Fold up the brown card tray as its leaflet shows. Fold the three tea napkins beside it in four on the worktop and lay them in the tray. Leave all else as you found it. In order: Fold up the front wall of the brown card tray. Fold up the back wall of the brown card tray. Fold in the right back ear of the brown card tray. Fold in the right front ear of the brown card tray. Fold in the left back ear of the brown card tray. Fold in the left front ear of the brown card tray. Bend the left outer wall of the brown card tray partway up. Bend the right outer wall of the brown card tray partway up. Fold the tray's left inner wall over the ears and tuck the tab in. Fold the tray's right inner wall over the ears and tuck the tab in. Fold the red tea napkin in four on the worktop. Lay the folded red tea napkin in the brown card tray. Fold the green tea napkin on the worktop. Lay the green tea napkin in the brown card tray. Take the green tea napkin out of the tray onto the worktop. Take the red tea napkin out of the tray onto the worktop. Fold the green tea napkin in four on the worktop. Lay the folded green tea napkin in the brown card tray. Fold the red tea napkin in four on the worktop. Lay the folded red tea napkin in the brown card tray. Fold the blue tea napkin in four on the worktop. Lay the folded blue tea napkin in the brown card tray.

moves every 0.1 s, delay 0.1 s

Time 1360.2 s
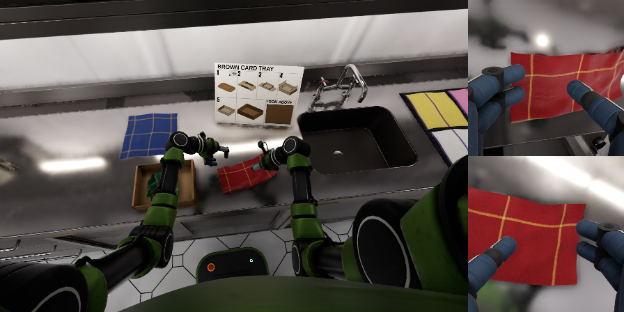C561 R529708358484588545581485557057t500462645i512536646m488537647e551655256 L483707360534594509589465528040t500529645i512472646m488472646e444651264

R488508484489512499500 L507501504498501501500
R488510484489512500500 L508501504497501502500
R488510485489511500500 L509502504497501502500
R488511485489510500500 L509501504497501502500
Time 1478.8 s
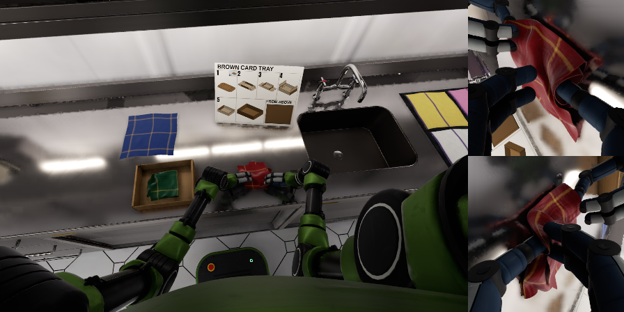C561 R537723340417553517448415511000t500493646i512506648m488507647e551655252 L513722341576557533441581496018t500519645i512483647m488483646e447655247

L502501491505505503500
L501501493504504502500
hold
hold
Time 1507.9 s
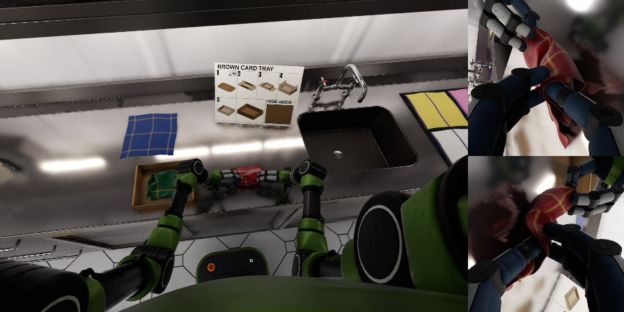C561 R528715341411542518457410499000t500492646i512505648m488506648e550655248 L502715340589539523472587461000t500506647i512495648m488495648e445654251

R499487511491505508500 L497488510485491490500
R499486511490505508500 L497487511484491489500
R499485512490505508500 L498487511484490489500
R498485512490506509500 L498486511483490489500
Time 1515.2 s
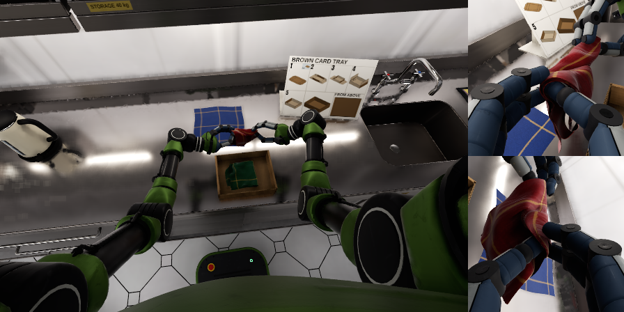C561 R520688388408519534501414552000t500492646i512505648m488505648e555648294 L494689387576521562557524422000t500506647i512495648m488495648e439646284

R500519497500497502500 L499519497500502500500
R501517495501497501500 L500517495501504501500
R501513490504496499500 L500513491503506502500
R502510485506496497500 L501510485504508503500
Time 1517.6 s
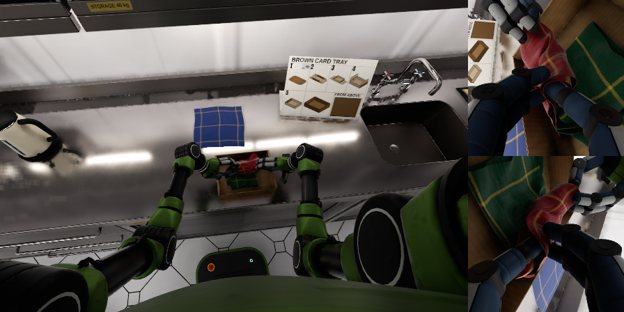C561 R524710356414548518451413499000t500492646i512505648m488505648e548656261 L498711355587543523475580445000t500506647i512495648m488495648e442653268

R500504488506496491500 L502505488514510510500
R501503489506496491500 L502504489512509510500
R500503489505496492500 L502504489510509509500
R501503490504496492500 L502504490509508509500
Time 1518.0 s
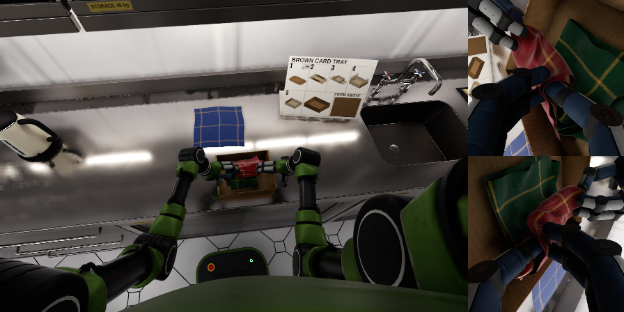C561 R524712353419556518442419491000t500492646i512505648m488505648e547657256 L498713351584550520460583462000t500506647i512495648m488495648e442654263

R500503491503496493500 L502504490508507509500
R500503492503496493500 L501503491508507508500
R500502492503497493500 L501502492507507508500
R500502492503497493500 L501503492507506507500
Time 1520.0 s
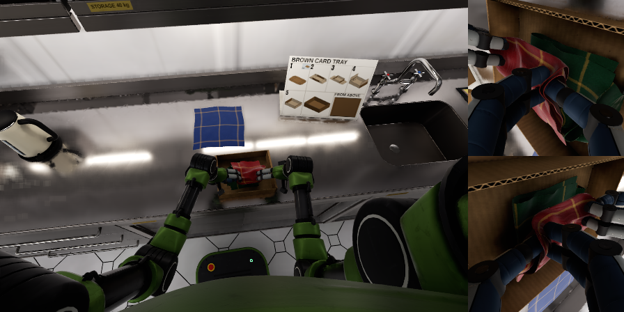C561 R525715346430570516428434478000t500492646i512506648m488506648e547656247 L500716345574565516436576490000t500506646i512495648m488495648e443655256

R500498496499500495500t500485500i500514500m500515500 L500497496499500506500t500516500i500484500m500484500
R500498496499500495500t500490500 L500497496499500507500i500489500
R500498496499500494500t500496500i500504500m500504500 L500497496498500508500t500504500m500495500
R499498497499500493500 L499497496498500509500i500499500
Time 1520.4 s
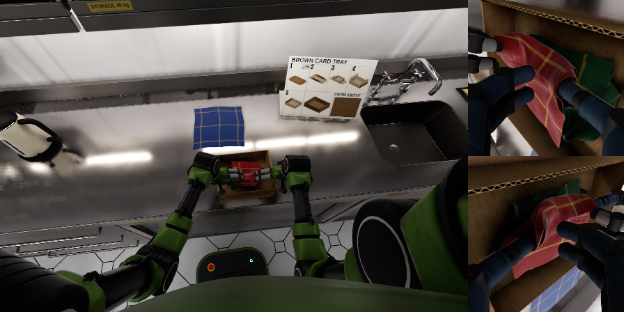C561 R525715345434574515425437479025t500478645i512520647m488520647e547656247 L500716344570570515431572489024t500521645i512480647m488480647e443655256

R500498497498500491500 L499498497497500510500
R501498498498500489500 L497498497497500512500
R502497498498500488500 L495497497497500513500
R503497499498500488500 L494497497497500514500
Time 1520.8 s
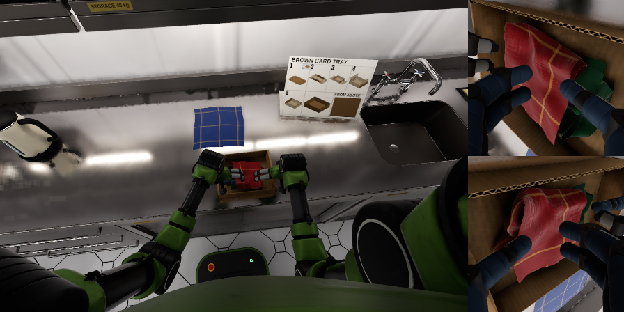C561 R525714345441579514420443480026t500478645i512521647m488521647e548656247 L499716343562577514424564487026t500522645i512479647m488479647e445655258

R504496499498500489500 L493497497497500513500
R505496499498500490500 L493497497497500512500
R505495498498500492500 L493497498498500509500
R505495499498500494500 L493496498499500507500
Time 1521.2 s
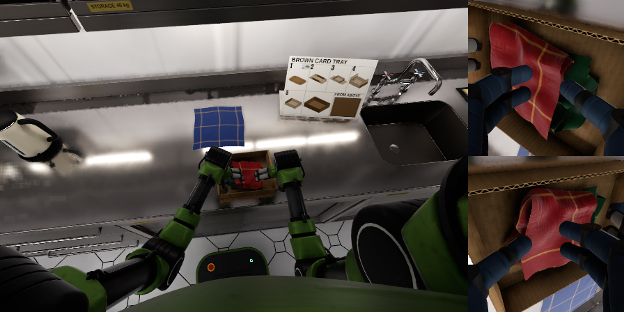C561 R527714344451586511414453481026t500478645i512521647m488521647e548656249 L497715342551585511416552485026t500522645i512479647m488479647e447654260

R505495499499500496500 L494496498499500505500
R505495499499500497500 L494496498499500504500
R505494499 L495496498499500503500
R505494499500500498500 L495496498
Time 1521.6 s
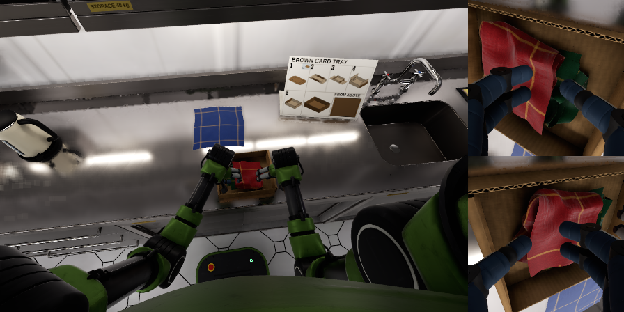C561 R528713344455589510411457482026t500478645i512521647m488521647e548656250 L495714342545589510413546485026t500522645i512479647m488479647e447654261

L496497498500500502500
hold
hold
hold
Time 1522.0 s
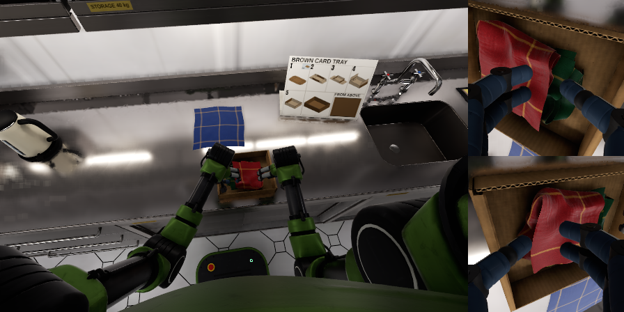C561 R530711344457590510410459482026t500478645i512521647m488521647e548656250 L493713342543590510411544484026t500522645i512479647m488479647e447654261

R499496500500498499500t500496500i500504500m500505500 L498496500500502501500t500505500i500495500m500496500
R499493501499496498500t500495500i500505500 L497492501499504501500m500495500
R498490503499494497500 L495489503499506502500
R497489504499494497500 L494488504499507502500
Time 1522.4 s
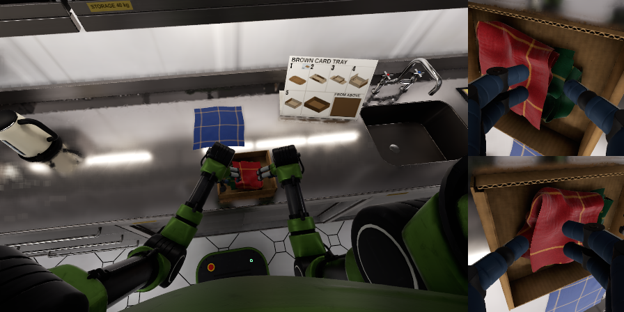C561 R530710345458590509410460480034t500474645i512524647m488525647e548656250 L493712342542590508411543486034t500526645i512475647m488475647e448654262

R497489506499494497500 L493487505499507502500
R497489507500494497500 L493487506499507502500
R496489508500493497500 L492487506499507502500
R496489508500492497500 L491488506499508503500
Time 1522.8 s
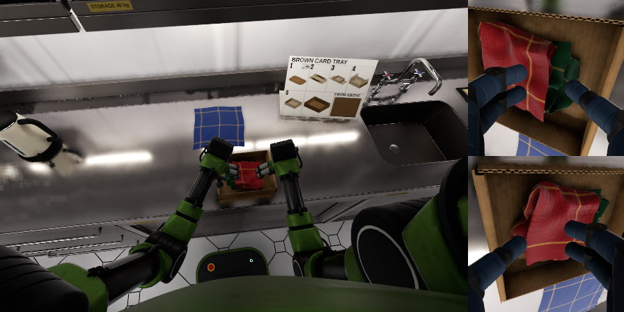C561 R529707347461592505411463475036t500473645i512526647m488526647e548656254 L491708344541591504409541493036t500527645i512474647m488474647e448653264

R495490510499491497500 L489489508499509503500
R494491512499490496500 L488490510500510504500
R493492514500488495500 L486492512501513505500
R492493517501486495500 L484493515502516506500
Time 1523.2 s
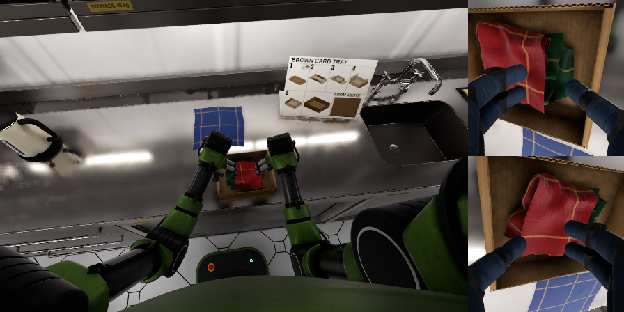C561 R528704350464593501412466466036t500473645i512526647m488526647e547657258 L488705347538593499407538501036t500527645i512474647m488474647e449652267

R490494521502483494500 L482494518503519506500
R488494525503481494500 L479494522503520507500
R486494529504480493500 L476494525503521507500
R485494533504480493500 L473494529503522508500
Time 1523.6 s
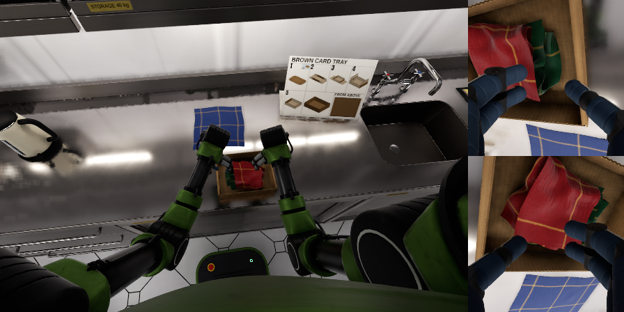C561 R525702357470595496418472450036t500473645i512526647m488526647e546656265 L482704352531595495407531520036t500527645i512474647m488474647e449651270

R483494536504479492500 L471494532504523508500
R481495538503478492500 L470495534504524509500
R481495539503478492500 L469496536504524508500
R481496539503478492500 L469496536504524509500
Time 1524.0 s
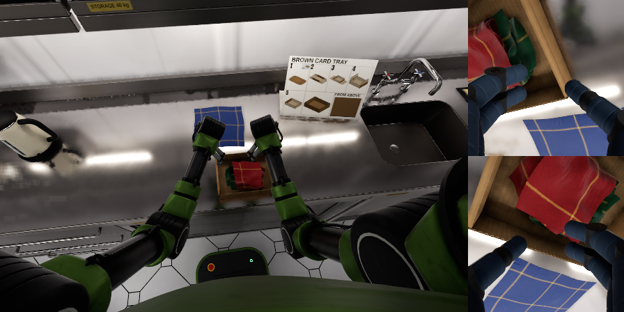C561 R521701367478597494428479434036t500473645i512526647m488526647e542654275 L475702361523597492412524541036t500527645i512474647m488474647e450649276

R482496538504478492500 L470497535504524508500
R482497536504478493500 L473497534505523508500
R483497533504479493500 L475498532505522507500
R485499530504481494500 L478499530505521506500
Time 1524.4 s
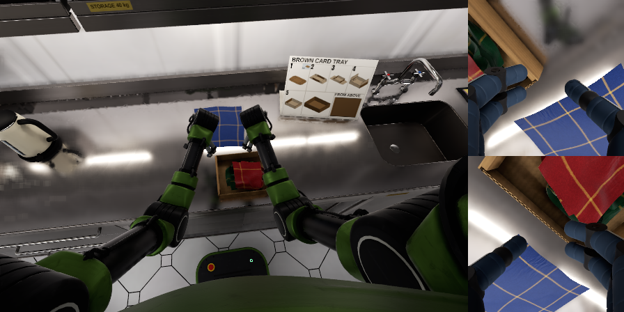C561 R515700380489599493446488416036t500473645i512526647m488526647e538651286 L464702374511599492426513566036t500527645i512474647m488474647e449646282

R486502527504483496500 L480502527504519505500
R487506524504485497500 L482505525504517503500
R488509522503486498500 L484508523503515502500
R490513520503487499500 L484512522503513502500
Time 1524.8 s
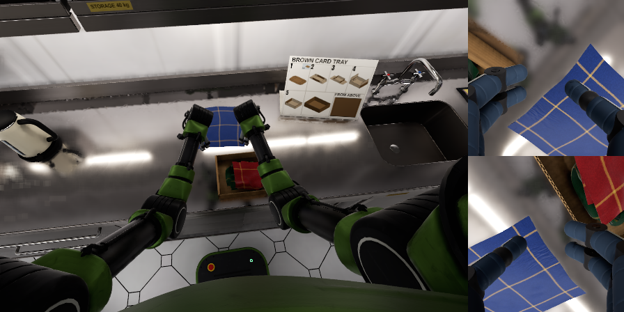C561 R511701389495600495462494408036t500473645i512526647m488526647e535648293 L458702383504600494440507580036t500527645i512474647m488474647e448644287

R490515519503488499500 L486514521503513502500
R491517518503489499500 L487515519503512501500
R492517516503489499500 L488516517503512501500
R492518514502490499500 L489516516503511501500
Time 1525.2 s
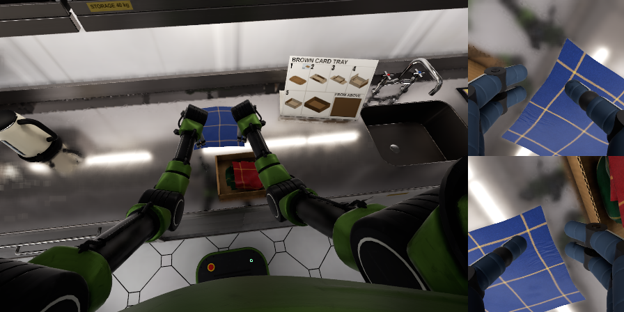C561 R508706395498600497475496403036t500473645i512526647m488526647e533646297 L454707390502600496452504588036t500527645i512474647m488474647e447642291

R493518513502490499500 L490517515503510501500
R493518512502491499500 L491517514502510501500
R494517511503491499500 L492516513502509501500
R495517510503492499500 L493516512502509501500
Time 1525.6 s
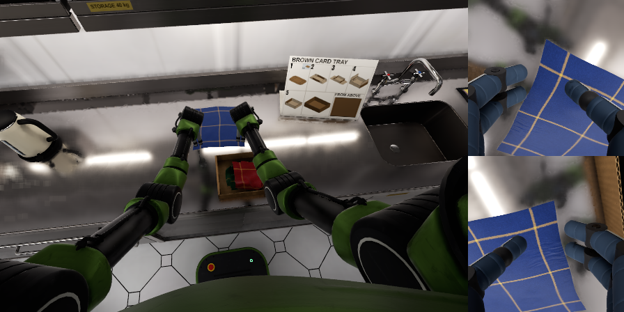C561 R506712400499600498485498401036t500473645i512526647m488526647e532643301 L451712395501600498462502593036t500527645i512474647m488474647e446640294

R495517509502492499500 L494516511502508501500
R495516508502493499500 L494515510502508501500
R497511505 L496510507
R498506502
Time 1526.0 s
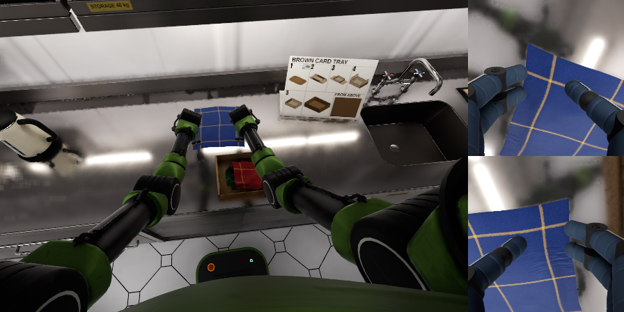C561 R505717403500600500493500400036t500473645i512526647m488526647e531641305 L449717398499600500470500595036t500527645i512474647m488474647e445636299

L499501500
hold
hold
hold
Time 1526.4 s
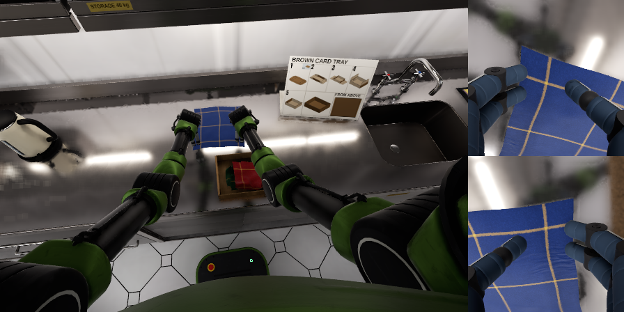C561 R504719404501600501495501400036t500473645i512526647m488526647e530640306 L448719400499600500472499596036t500527645i512474647m488474647e445635300

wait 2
R500501499 L500501499
R501507499e499506503 L500507499e500506503
R501515499e499515503 L500515499e500515503
R501521499e499521503 L500520498e500521502
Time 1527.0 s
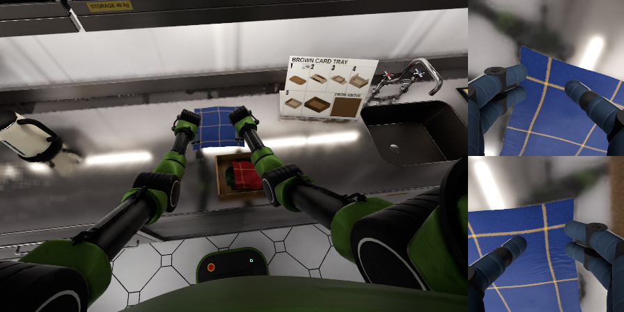C561 R504719404500600501495501400036t500473645i512526647m488526647e530640306 L448719400499600501472499596036t500527645i512474647m488474647e445635300

R500519499e499519503 L500518499e500519502
L500511499
hold
R500500498
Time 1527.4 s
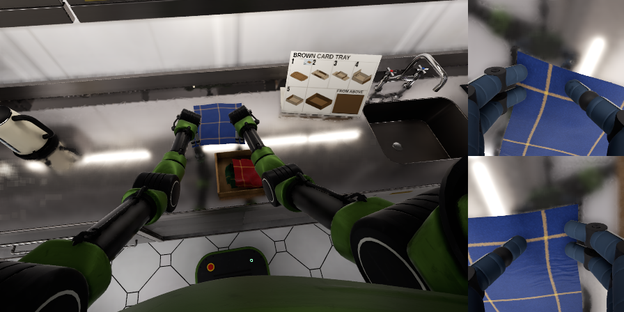C561 R511722399501600501497501400036t500473645i512526647m488526647e539643302 L455721394499600501470499595036t500527645i512474647m488474647e453638294

hold
hold
hold
hold
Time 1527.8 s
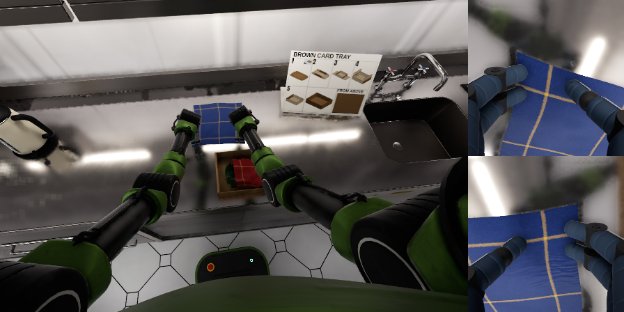C561 R511721399500600501497501400036t500473645i512526647m488526647e539643302 L455721394499600501470499595036t500527645i512474647m488474647e453638294

R501500499 L501500499500501500500
R502500498 L501500499501502500500
R504501498 L501501500501504499500
R504502498499499500500 L501502500501505499500
R504503498 L501503500500505499500
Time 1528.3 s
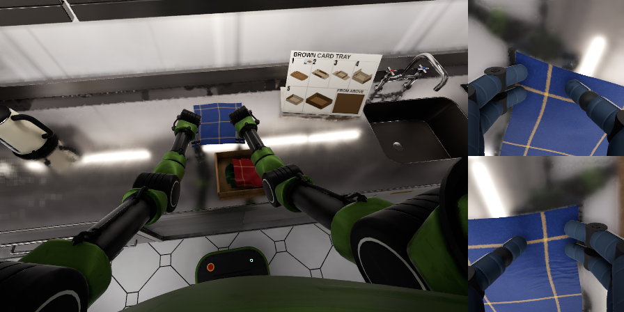C561 R511721399501600501497501400036t500473645i512526647m488526647e539643302 L455721394499600501472499596036t500527645i512474647m488474647e453638294

R502504499 L501503499500504500500
R501504499 L501503499
R500503499 L500503498
R500502498 L500502498
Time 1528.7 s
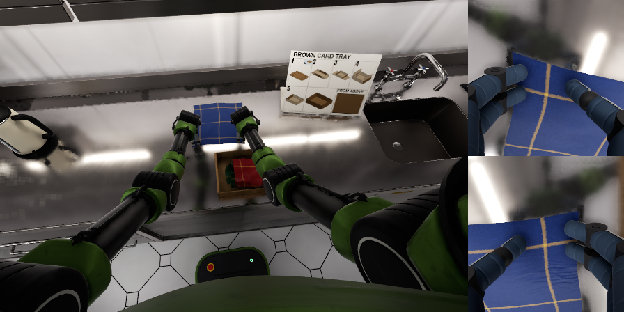C561 R512723399501600500498500400036t500473645i512526647m488526647e539642302 L455723394500600501476499597036t500527645i512474647m488474647e453637295

hold
hold
hold
hold
hold
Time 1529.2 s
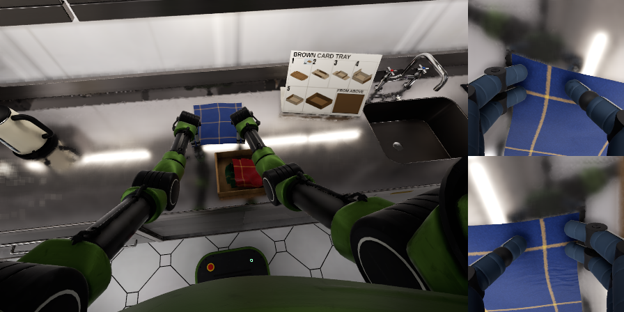C561 R512724399501600500498500400036t500473645i512526647m488526647e539642303 L455723394500600501477499597036t500527645i512474647m488474647e453637295

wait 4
R500501499 L500501498
R500503499 L500502498
R500505499 L500504499
R501505499 L500504499
R501505498 L500505498
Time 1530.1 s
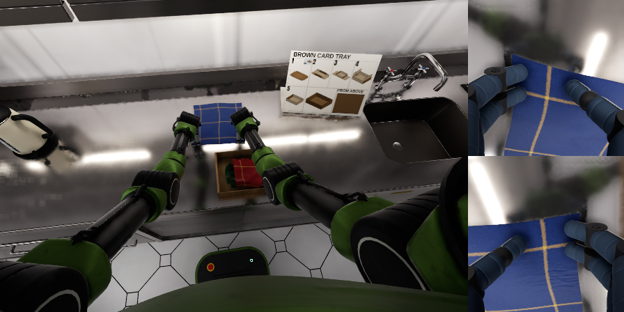C561 R512724399500600500498500400036t500473645i512526647m488526647e539642303 L455724394500600501477499597036t500527645i512474647m488474646e453637296

Rm500501500
R501504499 L500504499
hold
hold
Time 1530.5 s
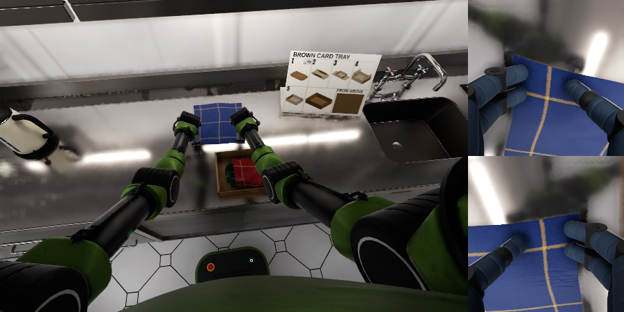C561 R512724400500600500498500400036t500473645i512525646m488525646e539641305 L455724396500600501477499597036t500527645i512475646m488474646e453636298

Rt500500501i500501501m500501501 L500503498i500499501m500500501
Rm500501501
hold
hold
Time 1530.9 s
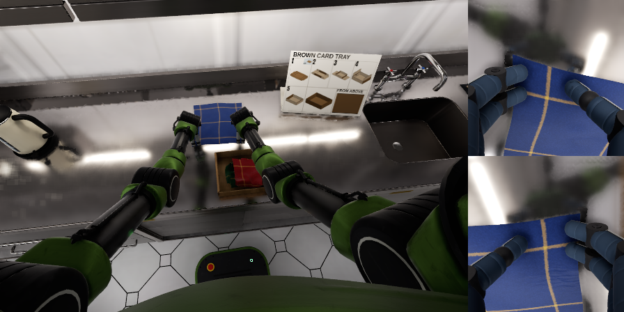C561 R512724400500600500498500400036t500474646i512526647m488526647e539641305 L455724395500600501477499597035t500527645i512475646m488474646e453635298

Lm500499501
L500503498500500500500
L500503498499500500500i500498501
R501503498
L500503498498500499500
Rt500499500 L500503498m500499501
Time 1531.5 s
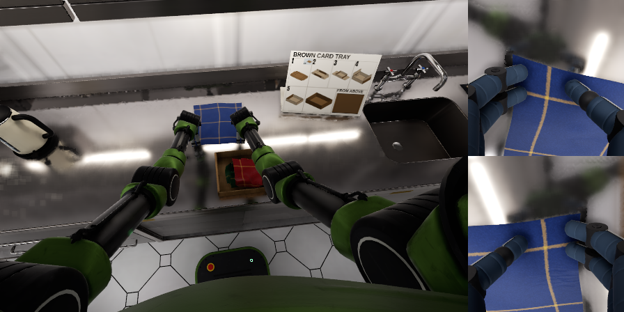C561 R512724400500600500498500400036t500474646i512526647m488526647e539641305 L455724395500600500477500597036t500527645i512474647m488474646e453635299

Rt500498500
Lm500499501
hold
Lt500501501
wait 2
Rt500505500i500495500m500495500 Lt500495500i500505500m500506500
R501504498 Li500506500
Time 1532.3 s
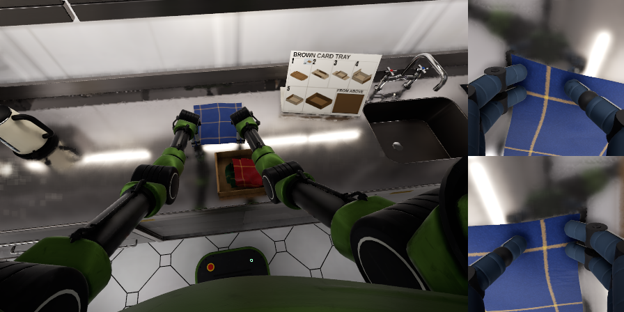C561 R512724400500600500498500400036t500473645i512526647m488526647e539641304 L455724396501600499477501597036t500526645i512474647m488474647e453634299

Rt500505500i500495500m500495500 Lt500495500i500506500m500506500
R501503498t500505500i500495500m500495500 Lt500495500i500506500m500506500
Rt500505500i500495500m500496500 Lt500495500i500506500m500506500
Rt500504500i500495500m500496500 Lt500496500i500505500m500506500
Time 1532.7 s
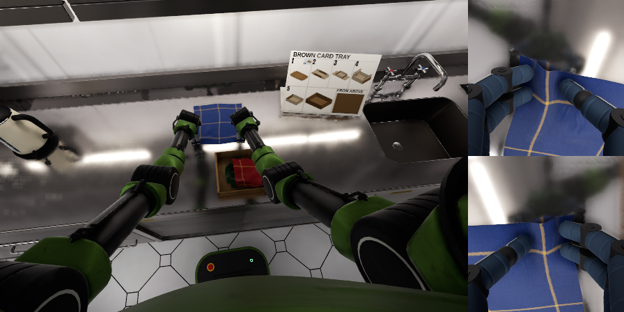C561 R512724400500600501498501400025t500478645i512520646m488520646e539641304 L455724395501600499477501597023t500521645i512480647m488481647e453634299

R500503498t500504500i500496500m500496500 Lt500496500i500505500m500505500
R500504498t500504500i500496500m500496500 Lt500496500i500505500m500505500
Ri500496500m500496500 Lt500496501i500505500m500505500
Rt500503501i500496501m500496501 Lt500497501i500505500m500505500
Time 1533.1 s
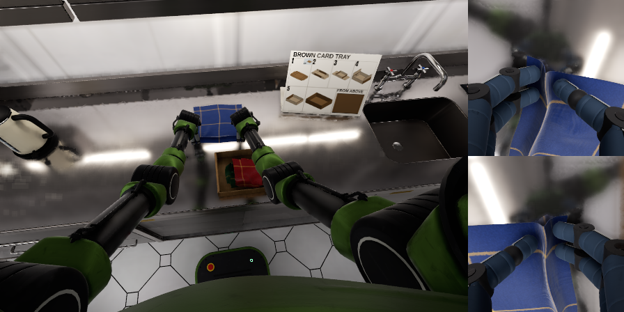C561 R512724400500600501498501400014t500484645i512514646m488515646e539642304 L456724395501600499477501597010t500515645i512487646m488488646e453634299

Rt500503501i500496501m500497501 Lt500496500i500504500m500505500
R501503497t500503501i500496501m500496501 Lt500496500i500505500m500505500
Rt500504500i500495500m500496500 Lt500496500i500505500m500505500
Rt500504500i500495500m500495500 Lt500496500i500505500m500505500
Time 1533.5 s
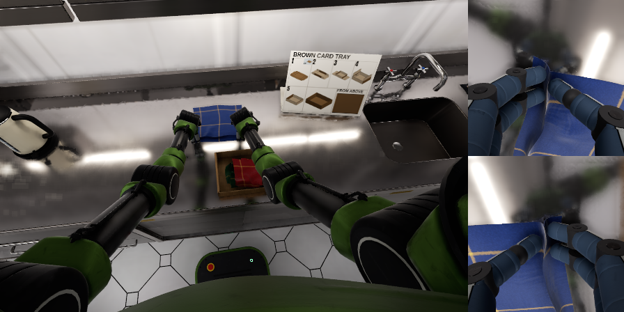C561 R512724400500600501498501400005t500488645i512510647m488511646e539641304 L455724395501600499477501597001t500510645i512492646m488493646e453634299

R501504498t500505500i500495500m500495500 Lt500501500i500506500m500506500
Rt500499500i500495500m500495500 Li500506499
Rt500499500i500494500m500494500 Lt500496498i500503498m500503498
Ri500498499m500494499 Lt500490497i500505497m500505497
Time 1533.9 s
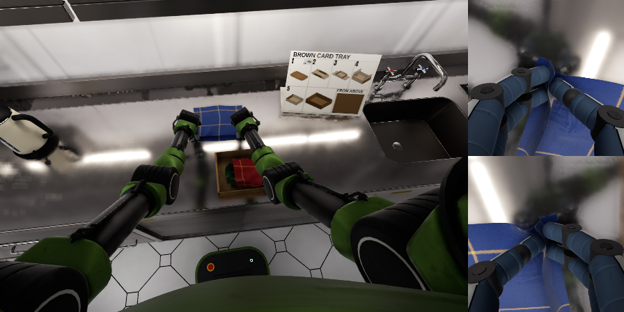C561 R512724400500600501498501400000t500490646i512505647m488506647e539642304 L456724396501600499477501597000t500512646i512496647m488497647e453634299

Rt500506498i500497498m500497498 Lt500486495i500507496m500507496
R501504499t500511496i500494497m500495497 Lt500487495i500508496m500508496
R501503498t500513495i500492496m500493496 Lm500509496
hold
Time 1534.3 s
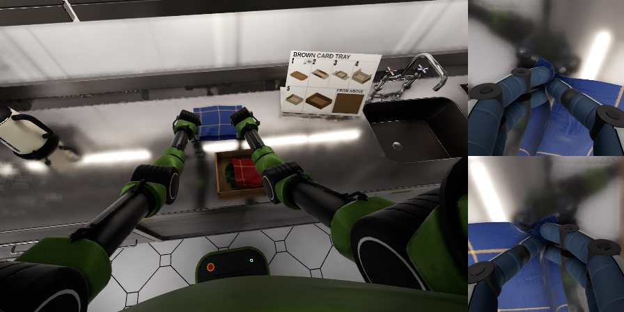C561 R512724400500600501498501400000t500490645i512503647m488504646e539642304 L456724396501600499477501597000t500509645i512495647m488496647e453634299

hold
hold
R501504498
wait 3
R501503498
hold
hold
R501504498
L499504497
hold
R501503497
hold
L500503497
R501504498
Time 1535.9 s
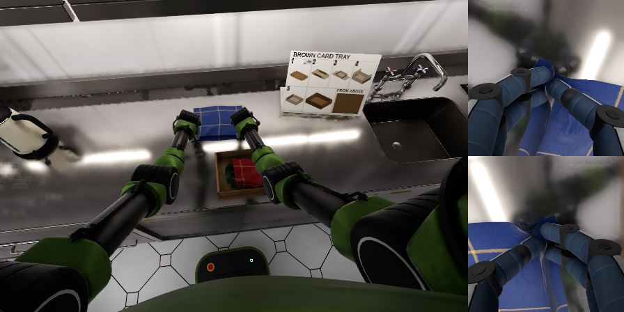C561 R512724400500600501498501400000t500491645i512504646m488504646e539642304 L455724396501600499477501597000t500509645i512495647m488496647e453634299

hold
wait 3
R500501499500500501500 L499500497500499501500
R500498500 L499497497501499501500
R500495501501499500500 L499494497
